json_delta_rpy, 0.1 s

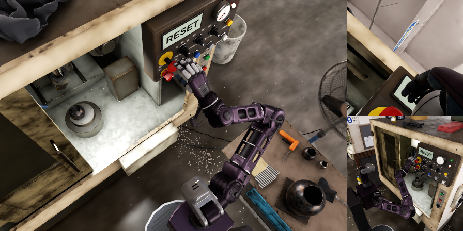R 430 -201 1576, 99 7 -14, 14 6 99, 46, tips 14 12 104, 17 71 105, 3 71 105, -11 72 102, -23 73 92. Camera 79 150 2289, 30 -31 -90, -62 -78 6

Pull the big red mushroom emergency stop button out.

{"arm": {"position": {"x": -5.8, "y": 14.9, "z": -5.3}, "rotation": {"roll": 2.4, "pitch": 2.5, "yaw": 1.8}, "grip": 0.61, "thumb": {"thumb_x": -0.6, "thumb_y": -2.8, "thumb_z": 0.0}}}
